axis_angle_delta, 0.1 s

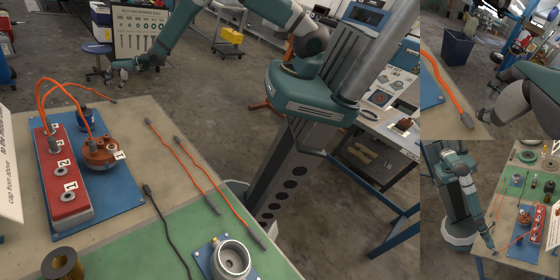R 753 -14 915, 31 20 -93, 91 -35 23, 29, tips 15 25 124, 22 69 125, 4 69 125. Base. Camera 356 800 1403, -6 -77 -63, -97 -10 21

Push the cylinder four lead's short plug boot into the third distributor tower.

position: 0.2 -1.1 -1.3; rotation: 0.71 0.10 -0.69 5.0; gripper: 2.9; thumb: 0.0 -0.1 0.0; index: 0.1 0.1 0.0; middle: 0.0 0.1 0.0
base: 0.0 0.0 0.0
